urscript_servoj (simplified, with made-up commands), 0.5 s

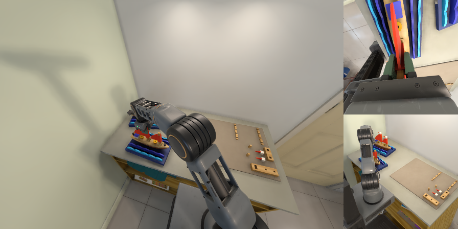R joints -55 40 76 0 63 -30, 374 451 1001, 0 0 -100, 100 -8 0, 19. Torso joints 526. Base. Camera 18 189 1556, 67 19 -71, 27 -96 0
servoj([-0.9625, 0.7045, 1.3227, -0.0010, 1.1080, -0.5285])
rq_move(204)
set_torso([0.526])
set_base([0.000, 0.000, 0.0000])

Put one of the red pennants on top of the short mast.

servoj([-0.9635, 0.6985, 1.3161, -0.0026, 1.1220, -0.5270])
rq_move(163)
